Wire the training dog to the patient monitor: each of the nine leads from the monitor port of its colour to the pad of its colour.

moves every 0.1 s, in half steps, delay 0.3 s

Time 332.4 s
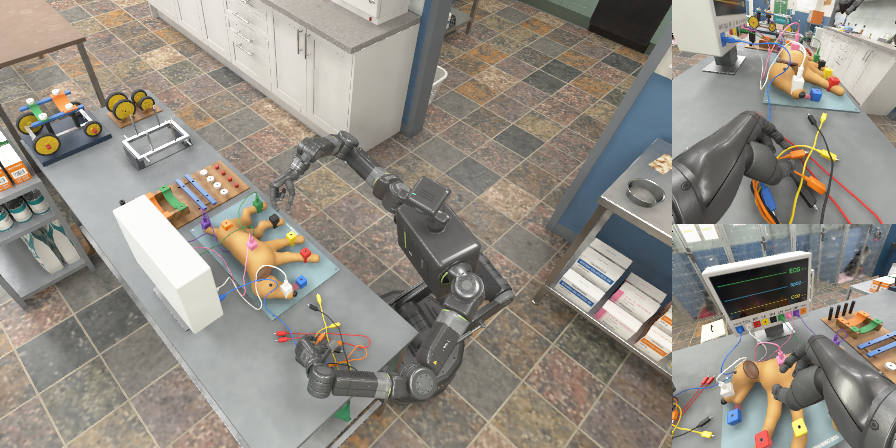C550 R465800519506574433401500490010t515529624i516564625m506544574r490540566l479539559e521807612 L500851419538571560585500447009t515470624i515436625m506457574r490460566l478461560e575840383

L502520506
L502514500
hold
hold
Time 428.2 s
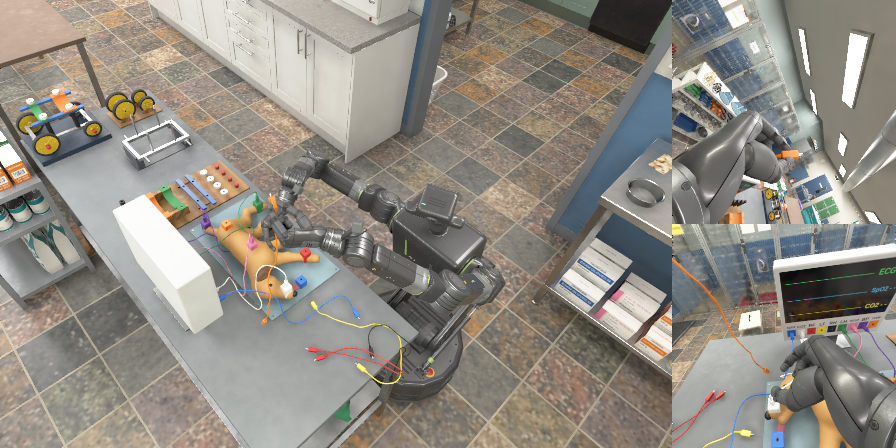C550 R466800477526574438408500461015t515526624i515567625m506544574r490540566l479539560e493806583 L472702431436470570574500568001t514465624i517444626m507455563r490457556l478459551e585763413

hold
hold
hold
hold
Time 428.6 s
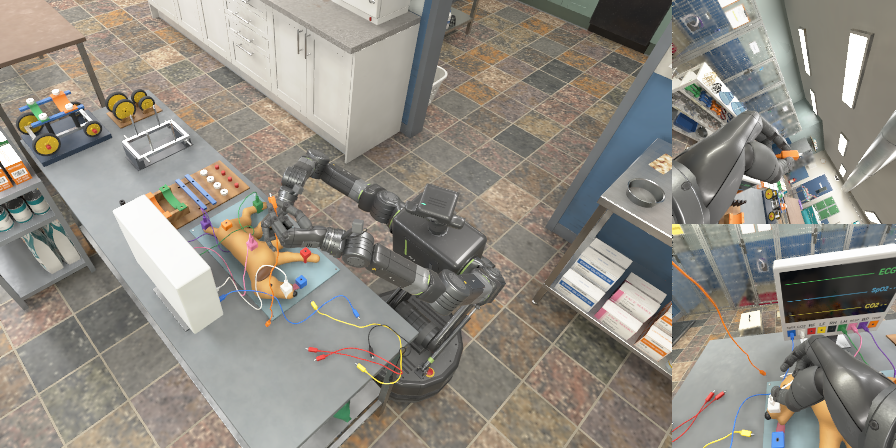C550 R466800477526574438408500461015t515526624i515567625m506544574r490540566l479539560e493806583 L472702431436470570574500568001t514465624i517444626m507455563r490457556l478459551e585763413

hold
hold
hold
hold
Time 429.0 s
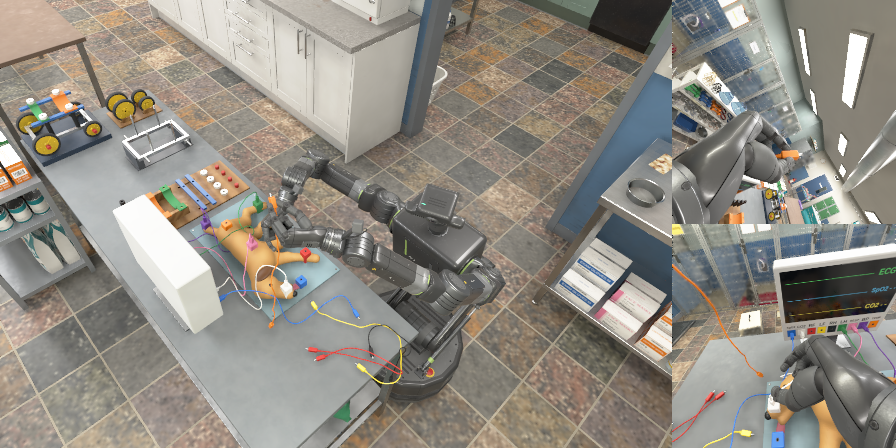C550 R466800477526574438408500461015t515526624i515567625m506544574r490540566l479539560e493806583 L472702431436470570574500568001t514465624i517444626m507455563r490457556l478459551e585763413

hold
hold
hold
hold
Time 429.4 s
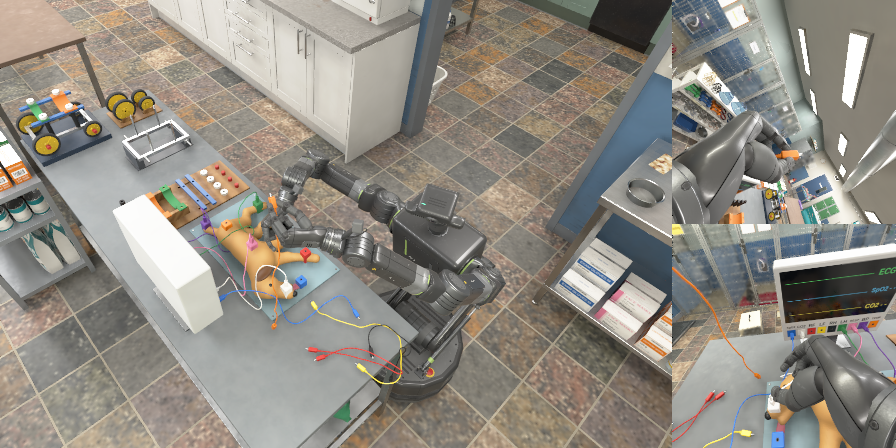C550 R466800477526574438408500461015t515526624i515567625m506544574r490540566l479539560e493806583 L472702431436470570574500568001t514465624i517444626m507455563r490457556l478459551e585763413

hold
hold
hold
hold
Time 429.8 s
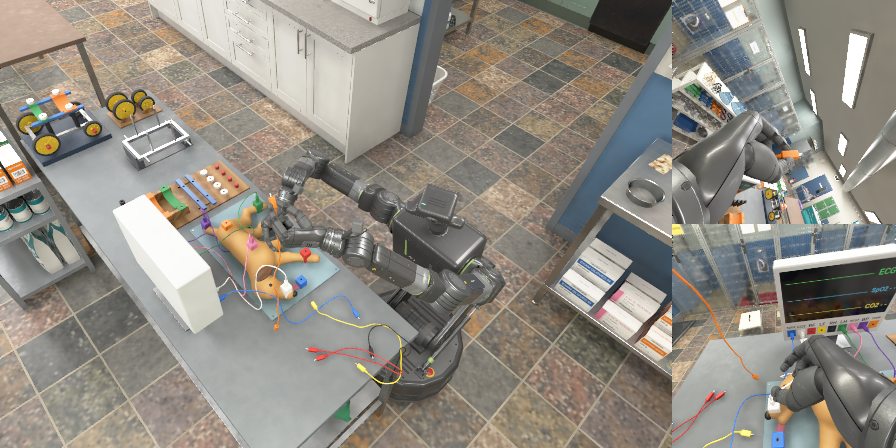C550 R466800477526574438408500461015t515526624i515567625m506544574r490540566l479539560e493806583 L472702431436470570574500568001t514465624i517444626m507455563r490457556l478459551e585763413

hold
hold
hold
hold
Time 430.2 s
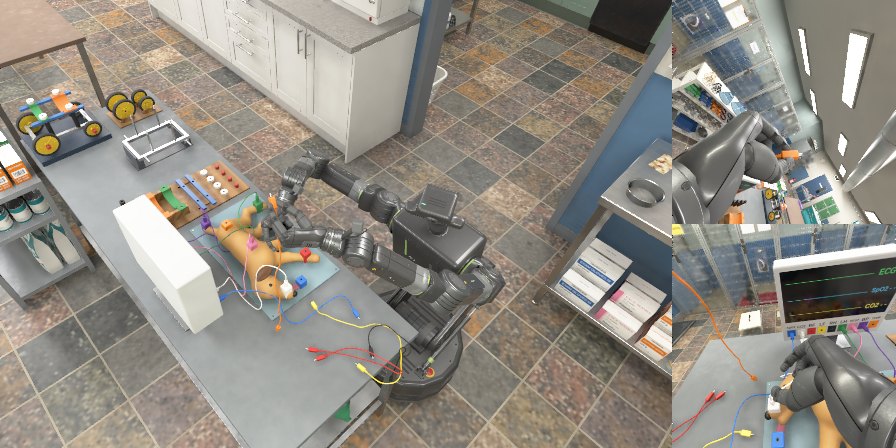C550 R466800477526574438408500461015t515526624i515567625m506544574r490540566l479539560e493806583 L472702431436470570574500568001t514465624i517444626m507455563r490457556l478459551e585763413

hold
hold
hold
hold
